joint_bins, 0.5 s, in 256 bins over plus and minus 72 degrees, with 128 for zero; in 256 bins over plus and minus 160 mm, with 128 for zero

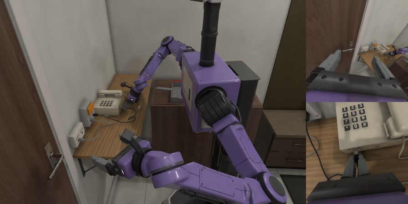R joints 106 80 43 129 16 62 65, 461 -324 41, 55 -8 -83, -14 -99 0, 14. L joints 142 120 69 115 105 79 -61, 432 420 391, 70 -66 -28, -68 -74 4, 94. Torso joints 816. Base. Camera 324 887 839, -3 -84 -54, -100 6 -4

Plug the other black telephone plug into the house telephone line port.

128 125 129 125 130 126 129 0 128 128 128 128 128 128 128 255 128 128 128 128
